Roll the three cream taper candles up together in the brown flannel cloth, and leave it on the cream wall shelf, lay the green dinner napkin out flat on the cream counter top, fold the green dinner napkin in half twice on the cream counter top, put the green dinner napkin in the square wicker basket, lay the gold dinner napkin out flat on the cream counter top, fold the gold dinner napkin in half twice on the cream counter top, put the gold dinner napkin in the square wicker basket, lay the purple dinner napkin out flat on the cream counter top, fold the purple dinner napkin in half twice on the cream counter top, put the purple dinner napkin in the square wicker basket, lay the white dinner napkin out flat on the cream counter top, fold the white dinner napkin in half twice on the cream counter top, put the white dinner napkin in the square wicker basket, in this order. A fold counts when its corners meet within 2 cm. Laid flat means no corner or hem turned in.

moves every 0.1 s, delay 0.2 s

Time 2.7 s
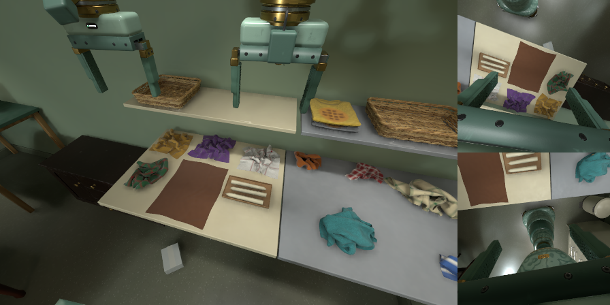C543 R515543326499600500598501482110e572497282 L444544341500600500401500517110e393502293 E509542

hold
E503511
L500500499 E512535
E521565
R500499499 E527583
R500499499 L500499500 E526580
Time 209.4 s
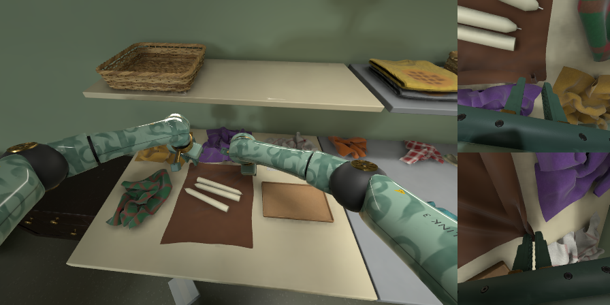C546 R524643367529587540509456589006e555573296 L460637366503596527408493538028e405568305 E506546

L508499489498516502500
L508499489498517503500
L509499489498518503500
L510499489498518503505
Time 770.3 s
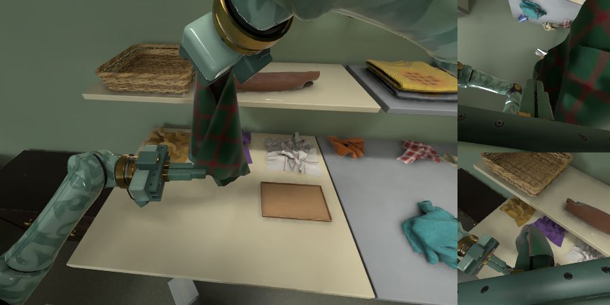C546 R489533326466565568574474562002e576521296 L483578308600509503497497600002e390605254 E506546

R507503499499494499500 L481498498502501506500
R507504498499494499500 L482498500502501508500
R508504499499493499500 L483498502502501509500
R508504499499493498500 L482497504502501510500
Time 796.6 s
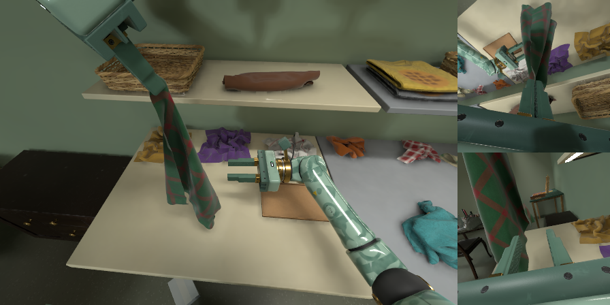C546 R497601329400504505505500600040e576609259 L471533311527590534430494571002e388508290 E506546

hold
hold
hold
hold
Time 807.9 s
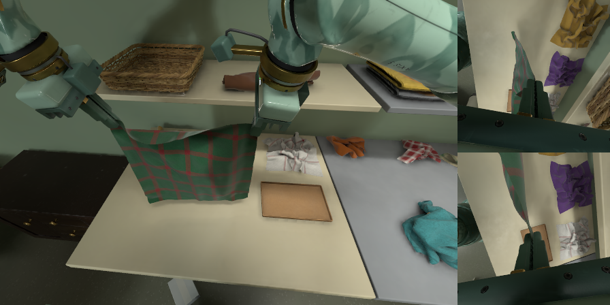C546 R510560321485595527510474596002e585530295 L437560327520595524510474596002e370536280 E506546

hold
hold
hold
hold
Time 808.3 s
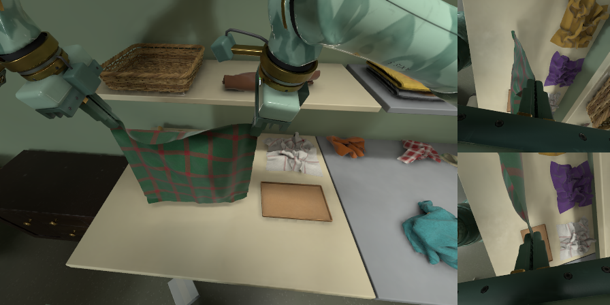C546 R510560321485595527510474596002e585530295 L437560327520595524510474596002e370536280 E506546

hold
hold
R501500502503500498500 L500500502503500501500
R502500505505501497500 L500500505506499502500
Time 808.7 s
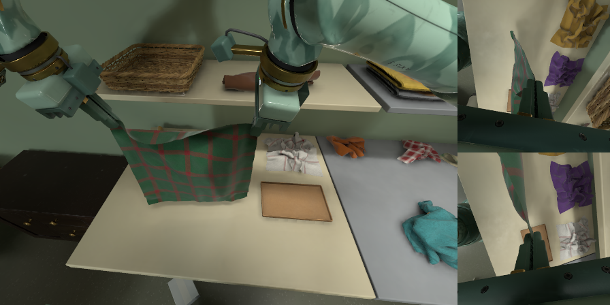C546 R510560321485595527510474596002e585530295 L437560327520595524510474596002e370536280 E506546

R503501509507501496500 L500501509508499503500
R504502513508502495500 L500502513509498503500
R504503516509502495500 L499503517509498503500
R504503518509502495500 L499503519510498504500
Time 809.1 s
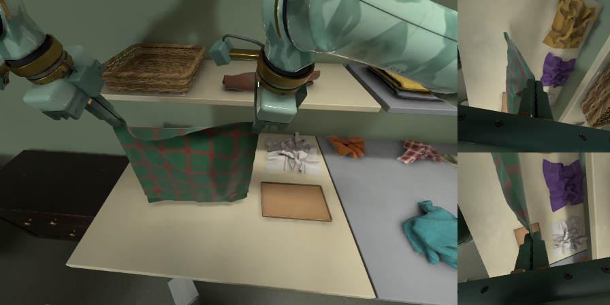C546 R511560324491593535510466594002e584529295 L437561330516593532509466594002e370537281 E506546

R504504519510502495500 L500503520511498504500
R505504520510502494500 L500503520511498504500
R505504519510502494500 L500504519511498504500
R504504518510502495500 L500505518511498503500
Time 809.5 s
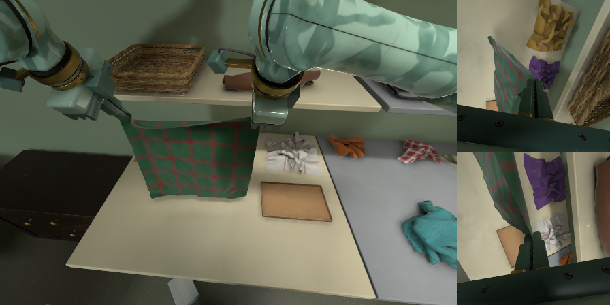C546 R513562332499588547510453588002e582530296 L437563338510588546509453588002e371539283 E506546

R502505517510501497500 L500505517511498502500
R502506516510500499500e500518502 L501506517510499500500
R502509517510500499500e500522502 L502508517510500499500
R502510517510500499500 L502510518511500499500
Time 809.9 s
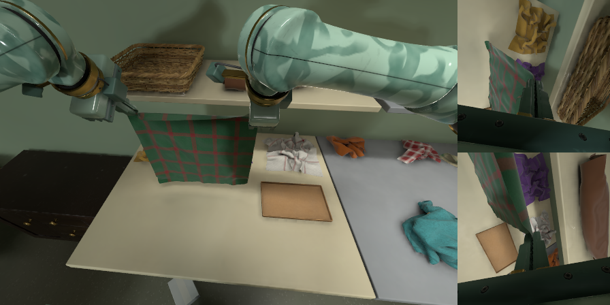C546 R514564340506580559508441580002e581533297 L437565346506581559508441580002e372542284 E506546

R501511517510500499500 L501511517510500499500
R501510516510500500500 L501510515510500499500
R501509513509500500500 L500509513509500499500
R502508510508500499500 L500508511508500499500
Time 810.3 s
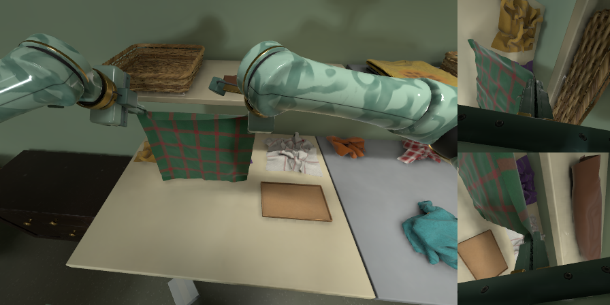C546 R515569348507571570507430571002e581542298 L438570354507571570507430571002e372547284 E506546

R501507507507500500500 L500507508507500500500
R500505506505500500500 L500505506505500500500
R501504505504500500500 L501504504504500500500
R501504504504500499500 L501504504504500499500
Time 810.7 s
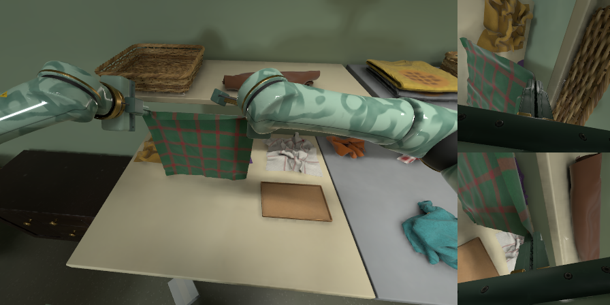C546 R515572353508563577507422563002e581548297 L438573359508563577507422563002e372551283 E506546

R501504503503500500500 L500504503
R500504502502500500500 L500504502502499500500
R500504500 L500504500
R500505499501500500500 L500505499501500500500
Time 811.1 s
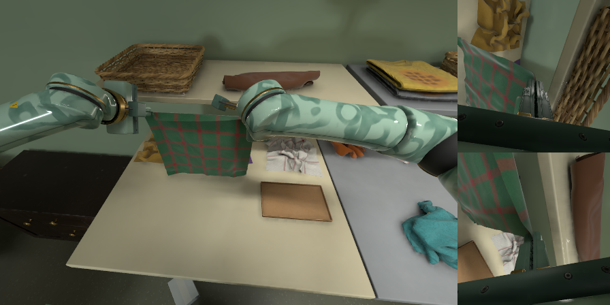C546 R516574354508559580506420559002e581550297 L439575361508560580506420559002e372553282 E506546

R500505499 L499505499
R500505497 L500505498
R500505491497500500500 L499505492497500501500
R500505484493500500500 L498505484493500501500
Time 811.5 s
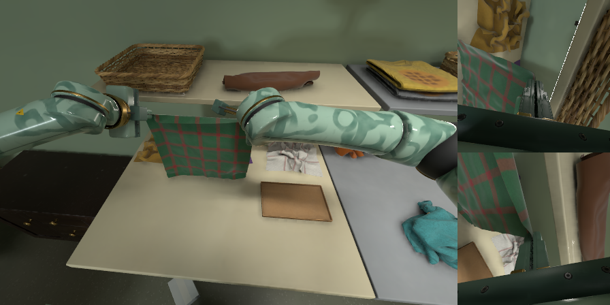C546 R516577354508559581506419558002e581552297 L439577361508559581506419558002e372554282 E506546

R499505478491500501500 L498505477491500501500
R498507474490501501500 L498507474490500501500
R498511473490501500500 L498512474490499501500
R498515475491500500500 L497516475491499501500
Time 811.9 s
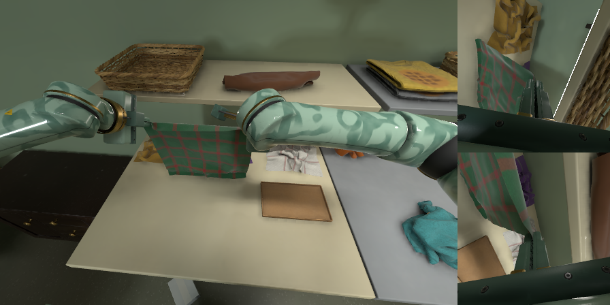C546 R515579347507567574507425566002e582552297 L438580353508567574507425566002e370553280 E506546

R498520476491500501500 L497520476491500501500
R499521477491500501500 L498521477491500501500
R499518482492500500500 L499518482492500501500
R500513488494500500500 L499513488494500501500
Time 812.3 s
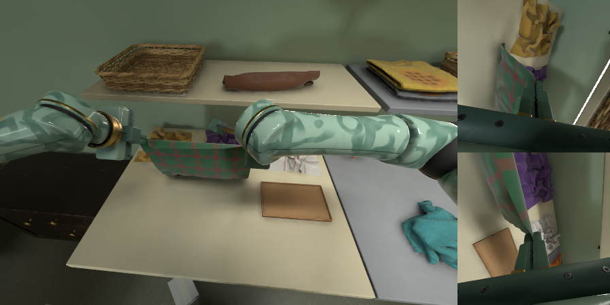C546 R514587336506576565508435576002e582552297 L437587342506576565508435576002e368552278 E506546

R500507494 L499508494496500501500
L500503497
R500500499499500500500
hold
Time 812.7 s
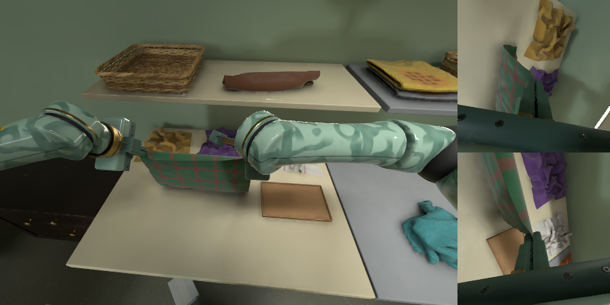C546 R513592332506580559508440580002e582553296 L436592338505581559508441580002e368553276 E506546

hold
hold
hold
hold
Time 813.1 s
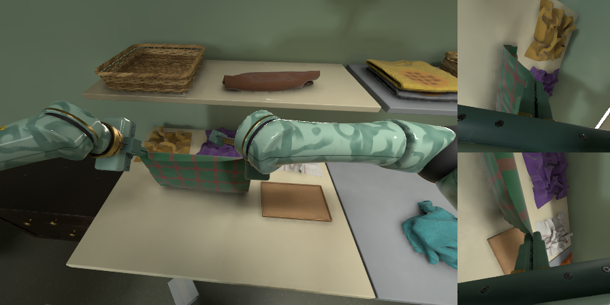C546 R513592332506581559508441580002e582553296 L436592338505581559508441580002e368553277 E506546

hold
hold
R500504496498500500500 L499504496498500500500
R500510492496500500500 L499510492496500500500
R499517486494500500500 L499517487494500501500
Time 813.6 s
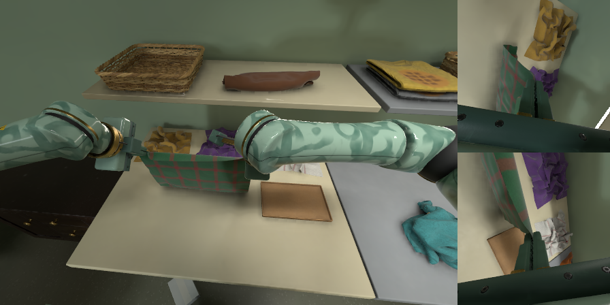C546 R513592332506581559508441580002e582553296 L436592338505581559508441580002e368553277 E506546

R499523481493500500500 L498523482493500501500
R499528478492500501500e499516497 L498528478492500501500
R498530475492500501500e499520496 L498530475492500501500
R498530474492500501500e499519495 L498530475492500501500
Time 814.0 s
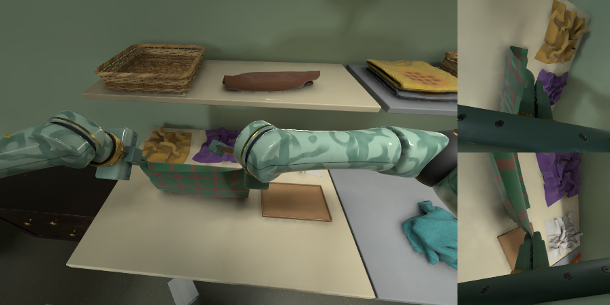C546 R513599327506585552508447585002e581556296 L436599333505585552509447585002e367554275 E506546

R498528475492500500500e499518495 L497529476492500501500
R498527476492500500500e499517495 L497527476492500500500
R498526476492500501500 L498526476492500500500
R498525475492500501500 L498526475492500501500
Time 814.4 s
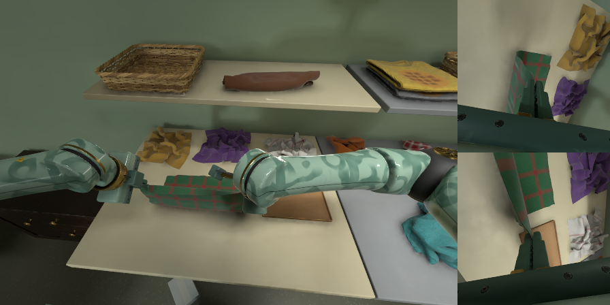C546 R512612316504591542509458590002e581564294 L435613322504591542510458590002e366557272 E506546

R499525474492500500500 L498526474492500501500
R499525474492500500500 L498525474492500501500
R498524475492500501500 L497524475492500501500
R498522476493500501500 L498523476492500501500
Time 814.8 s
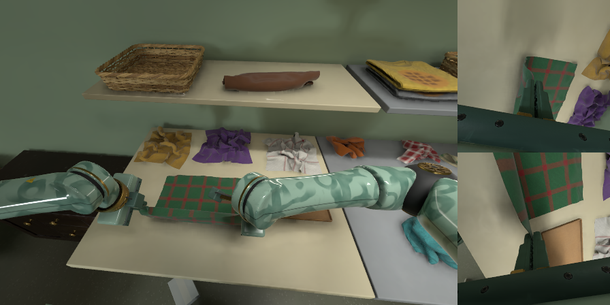C546 R511623306503595531509469595002e581571292 L434624312503595531510469594002e365559270 E506546

R499521478493500501500 L498521478493500501500
R498519480494500501500 L498518481494500501500
R499516483495500500500 L498516483495500501500
R499514484495500500500 L499515484495500501500
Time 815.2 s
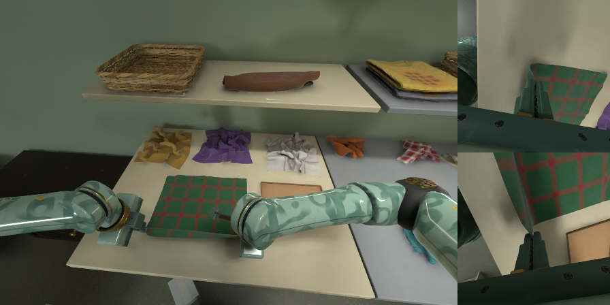C546 R510634295502598520510479597002e580578289 L433634301502598521510479597002e366562268 E506546

R499513485495500500500e500513493 L499514485495500500500
R499513487495500500500 L499513487495500500500
R499512488495500500500 L499512488495500501500
R499512489496500501500 L499512489496500501500
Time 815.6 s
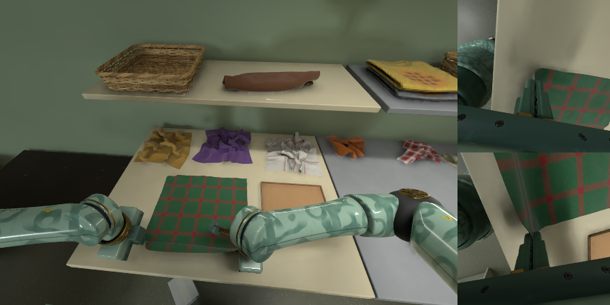C546 R509640288502599513510487599002e580583286 L432641295501599513510487599002e366564267 E506546

R499512491496500501500 L499512491496499500500
R500510492496500500500 L499510492496499500500
R500507493497500500506 L499508493497500500510
R500505495498500500500 L499505496498500500507
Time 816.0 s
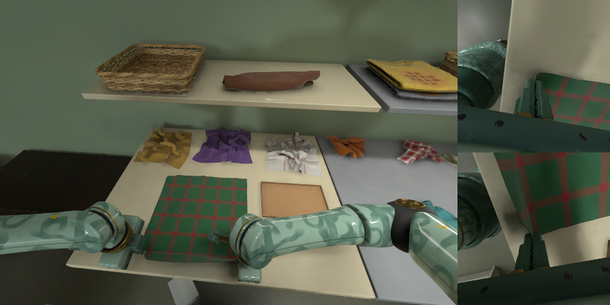C546 R509646284501600507510493599002e580587283 L432646290500600507510493599002e366566267 E506546

R500503497498500500508 L500503497498500500500
L501501498498500500504
R500500498499500501500 L500500498
R500500496498500501500 L500500496498500501500
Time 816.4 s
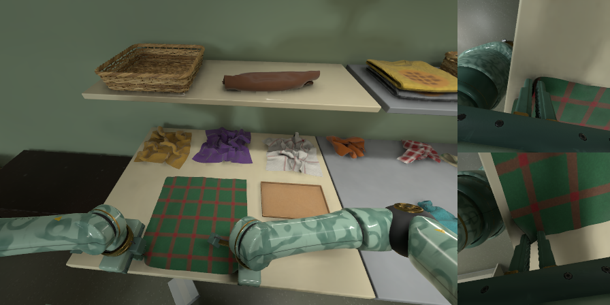C546 R508648282501600503510497599013e580589282 L431649288500600503510497599007e367567267 E506546

R500500493497500500500 L500500493497500501500
R499500491496500500500 L499500492496501500500
R499500490496500500500 L499500490496501500500
R499500489495500500500 L499500489495500501500
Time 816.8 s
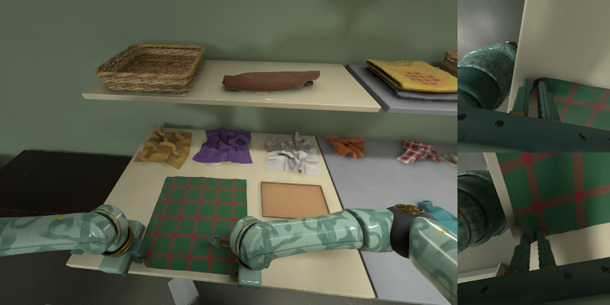C546 R508648280500600500510500600013e580589282 L431649286500600500510500600014e367568268 E506546

R499500490495500501500 L500500489495500501500
R499500492496500501500 L500500492496500500500
R500499494497500500504 L500499494497500500504
R500494497 L499494497
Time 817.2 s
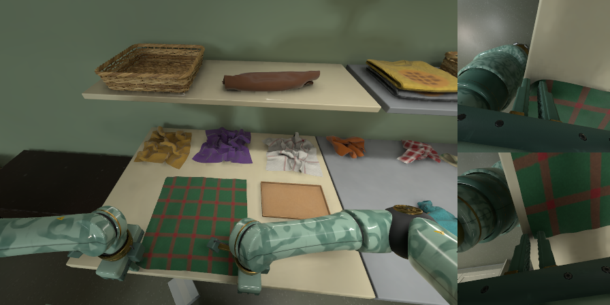C546 R508649276499600493510507599013e580590281 L431649282499600493510507599014e367568268 E506546

R500488500500500500504 L500488500500500500504
R501482502 L500482502
R501479502500500500504 L500479502501500500504
R500480503501500500500 L500480503
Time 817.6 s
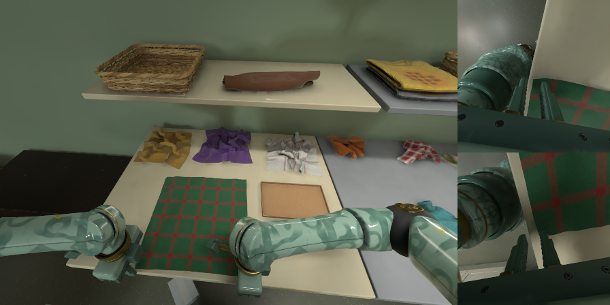C546 R508646274499600491510509599021e580588282 L431647281499600490510510599021e367566267 E506546

R500485504501500499503 L500484504500500500503
R501491509501500499500e500495503 L501490509501500500500
R501495516501500500503 L501496515502500500503
R502498524502500500500 L502498524
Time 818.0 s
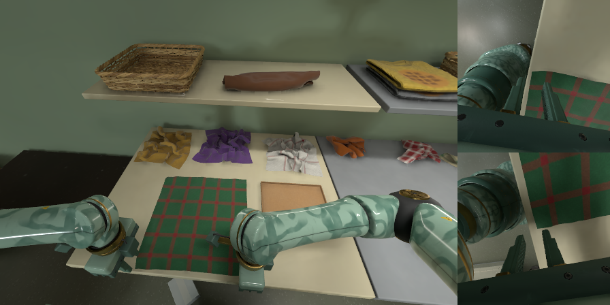C546 R508638276499600492510508599028e580582287 L431638282499600492510509599028e365563267 E506546

R502498532502500500500 L502498532502500500503
R502498538502500500500 L503498538502500500500
R502499542502500500505 L503498542503500500500
R503499543503500500500 L504498543
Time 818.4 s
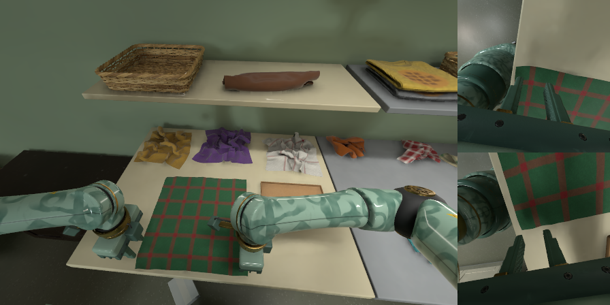C546 R509637286500600494510506599031e581581287 L432637292499600494510506599034e367563271 E506546

R503499542503500500503e496498503 L503498542502500500505e511501519
R502499539503500500500e494500502 L503498539503500500500
R501499533503500500503 L502499533503500500503
R501499524 L502499524
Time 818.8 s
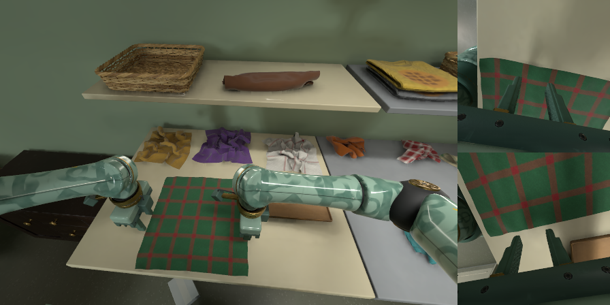C546 R510636304500600497510503599039e580578289 L433637310499600497510504599039e372565279 E506546

R501499515502500500500 L501499515502500499500
R500499508 L501499508
L500499502
hold
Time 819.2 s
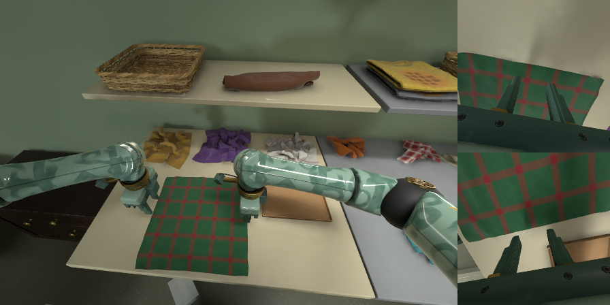C546 R511636315500600499510501600042e578578290 L434637321500600499511501599042e376566283 E506546

hold
R500505499 L499505498500499500500
R499511499 L498511496500498500500
R498517499 L497517494
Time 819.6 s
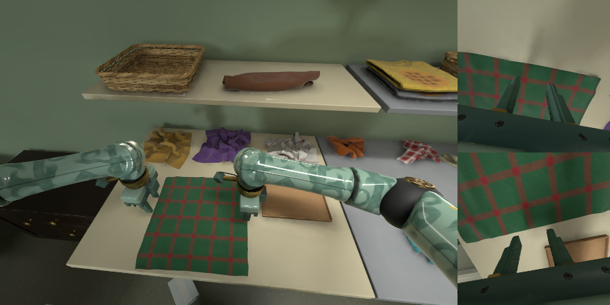C546 R511636316500600500510500600042e578578290 L434637322500600500510500599042e376566283 E506546

R498520499500499500500 L497520493500498500500
R499520500 L497520493
R499518499 L498518495501499500500
R499514499 L499515497
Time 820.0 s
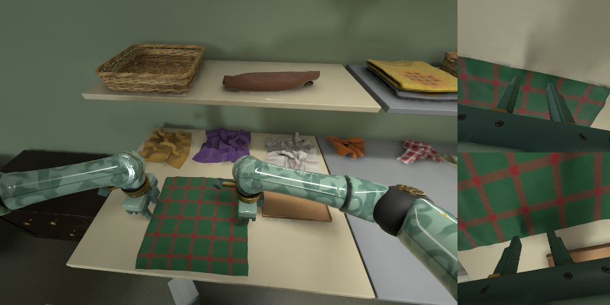C546 R510644316500600500509500600042e576582288 L433644320500600500507500600042e376568282 E506546

R500510499 L500510499
R500507500 L501507499
R500505500500499500500 L500504499
L500502500
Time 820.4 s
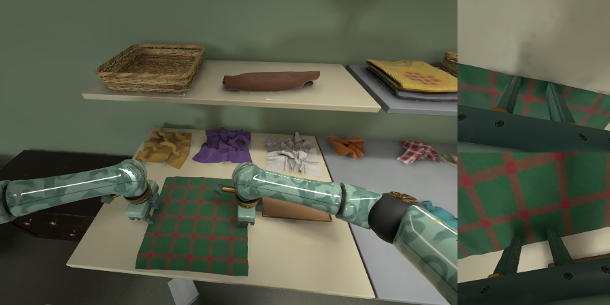C546 R510650316500600500509500600042e575585286 L432650319500600500507500600042e376571281 E506546

hold
hold
R500502499500500500491 L500502500500499500492
hold
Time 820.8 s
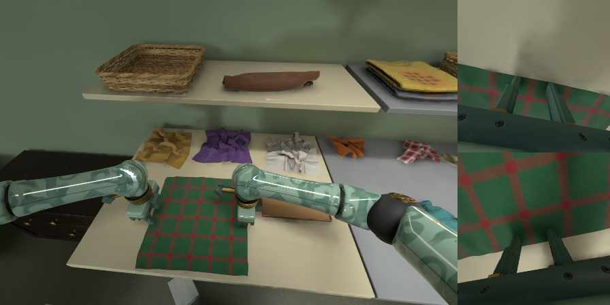C546 R510650316500600500508500600042e574586286 L432651319500600500507500600042e376572281 E506546

R501502500500500500503 L500502500500500500500
hold
hold
R501502499500500500492 L499502500501500500495
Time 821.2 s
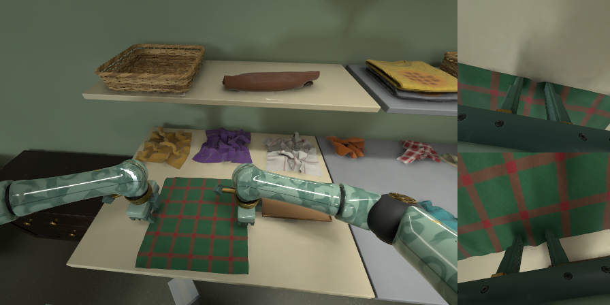C546 R510650316500600500508500600036e574586286 L432651319500600500507500600034e377572281 E506546

hold
R500502500
R500502500500501499503
hold
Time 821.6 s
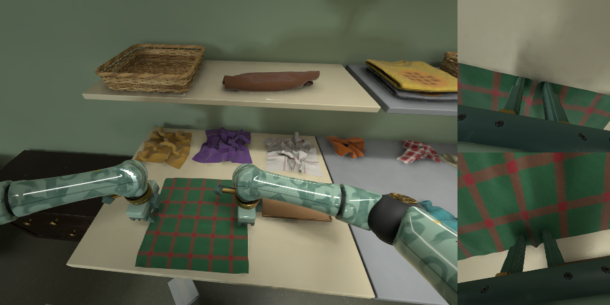C546 R510650316500600500508500600028e575586286 L432651319500600500507500600029e376572281 E506546

R500502500500500500500
hold
R501502500500500500490 L500502500500500500494
R501502500500500500490
hold
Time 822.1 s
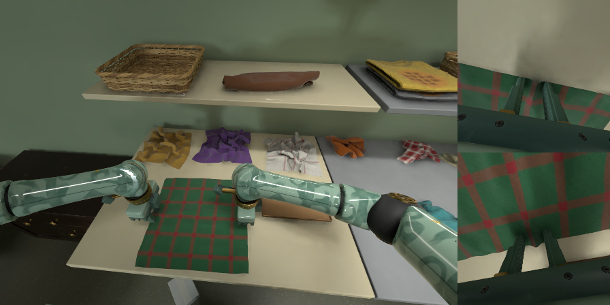C546 R510650316500600500508500600031e574586286 L432651319500600500507500600029e376572281 E506546

R500502500500500500504
hold
hold
R500502499500500500492 L499502500500500500495
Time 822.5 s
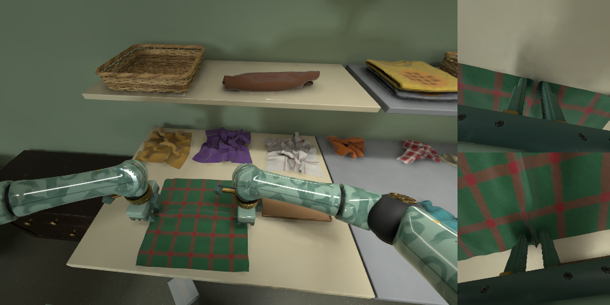C546 R510650316500600500508500600025e574586286 L432651319500600500507500600024e376572281 E506546

hold
R501502500500500500503
hold
R500502500500500499492 L499502500500500500494
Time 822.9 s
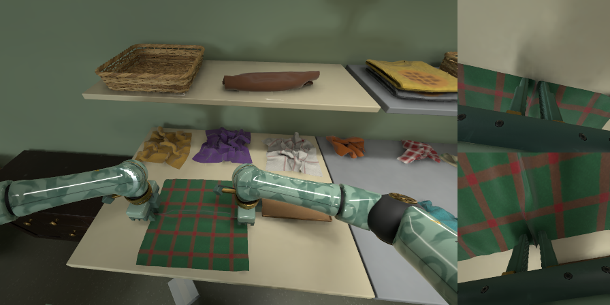C546 R510650316500600500508500600017e574586286 L432651319500600500507500600019e376572281 E506546

R500502500500500499490
R501502500500500500495
R501502500500501500504
R501502499500501500496 L500502500500500500496
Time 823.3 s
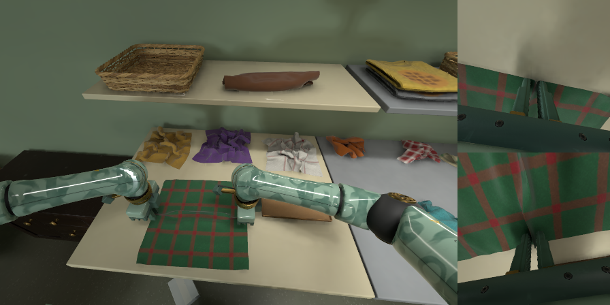C546 R510650316500600500508500600011e574586286 L432651319500600500507500600013e376572281 E506546

hold
hold
R500502500
R500502500500500500495 L499502500500500500495
hold
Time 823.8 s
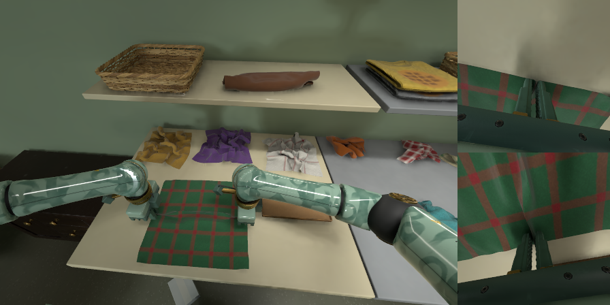C546 R510650316500600501509499600008e575586286 L432651319500600500507500600008e376572281 E506546

hold
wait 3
R501498500 L499498500
R501493499500499500500 L499493500
R500485499 L500485501
